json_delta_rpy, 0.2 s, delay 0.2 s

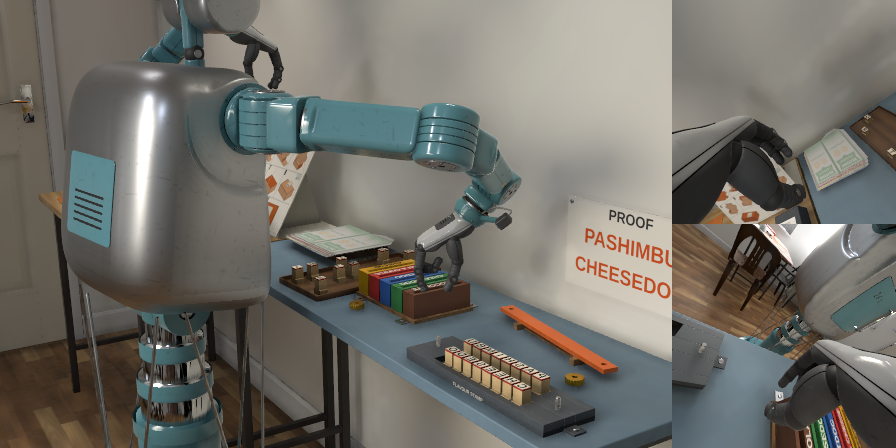R 369 -345 91, 2 5 -100, -77 64 2, 15, tips 16 26 124, 15 69 126, 7 44 74. L 412 250 429, 0 0 -100, -100 0 0, 39, tips 15 -19 124, 24 -74 125, 6 -74 125. Base. Camera -729 -1403 589, 61 75 -24, 77 -64 -3

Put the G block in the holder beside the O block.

{"right": {"position": {"x": 34.1, "y": 43.9, "z": -0.6}, "rotation": {"roll": 0.4, "pitch": -1.1, "yaw": -8.3}}}
